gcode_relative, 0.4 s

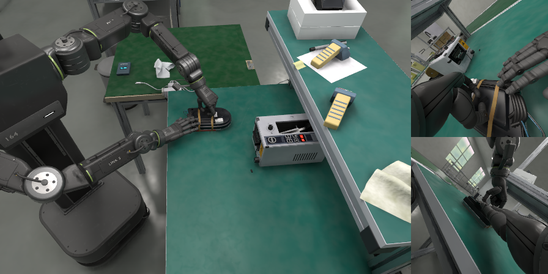R 367 373 -7, 10 48 -87, 19 85 49, 25, tips 47 87 63, 23 121 81, 4 129 84, -15 122 82, -33 104 71. L 395 491 43, 1 -1 -100, -100 0 -1, 7, tips 14 -25 90, 15 -51 91, 6 -38 52, -9 -36 47, -18 -35 42. Camera 875 -66 785, -42 48 -77, 76 65 -2

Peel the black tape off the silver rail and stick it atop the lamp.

T1 G91 G1 X0.0 Y0.0 Z0.0 A0.0 B0.0 C0.0 S22.4
T1 M100 (index) 0.1 1.2 -0.8
T1 M100 (middle) 0.0 1.0 0.6
T2 G91 G1 X0.1 Y-0.1 Z3.8 A0.0 B0.0 C0.0 S7.1
T2 M100 (thumb) 0.0 -1.1 0.0
T2 M100 (index) -0.7 -1.3 -0.1
T2 M100 (middle) 0.0 1.6 6.2
T2 M100 (ring) 0.1 2.7 4.4
T2 M100 (little) 0.1 1.5 3.5
